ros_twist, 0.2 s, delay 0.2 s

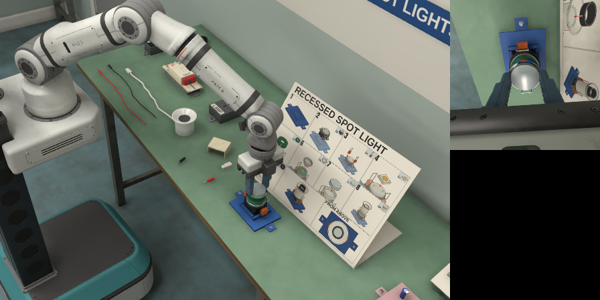R 345 -608 96, 0 0 -100, 100 -8 0, 42. Camera -342 -1278 1086, 48 56 -67, 78 -62 4

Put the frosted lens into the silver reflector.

twist: {linear: {x: 0.000, y: 0.000, z: 0.000}, angular: {x: 0.00, y: 0.00, z: 0.00}}
gripper: {position: 0.057}
